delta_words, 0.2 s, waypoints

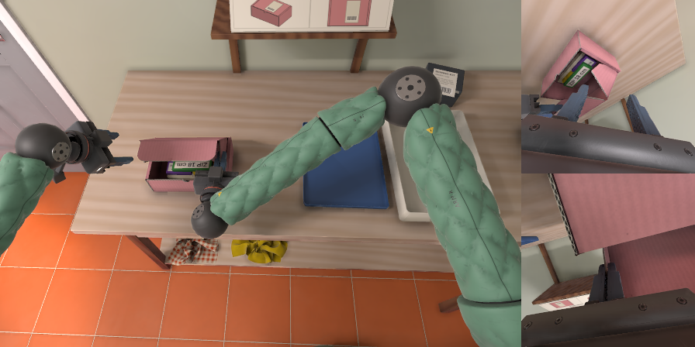R -133 741 505, 5 18 98, -100 -3 5, 2. L -374 648 474, 24 80 55, -52 -37 77, 62. Base. Camera 856, -3 86 52, 100 3 0

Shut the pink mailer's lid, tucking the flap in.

R right 0 tipaway 0 close 2 L right 23 up 12 away 5 tipnear 5 cw 6 tipleft 6 B500500500
